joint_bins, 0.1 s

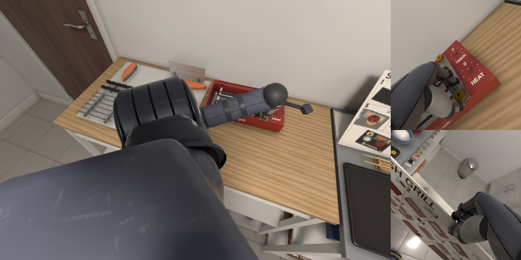R joints -4 124 7 125 93 -68 85, 416 -374 334, -16 14 -98, 73 -65 -21, 0, tips 15 39 125, 22 53 125, 4 50 126, -12 47 122, -27 50 109. L joints 5 33 0 113 5 -92 52, 481 414 84, 0 0 -100, -69 -72 0, 17, tips 15 -31 124, 24 -63 126, 6 -62 125, -10 -40 61, -21 -40 55. Torso joints 796. Base. Head 73 56. Camera 71 68 645, 17 53 -83, 95 -30 0

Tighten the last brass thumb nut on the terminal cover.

128 128 128 128 128 128 128 0 128 128 128 128 128 128 128 128 128 128 128 128 128 128 128 119 142 133 126 159 152 99 7 128 128 128 128 128 128 128 128 128 128 128 128 128 128 127 128 128 128 128 128 128
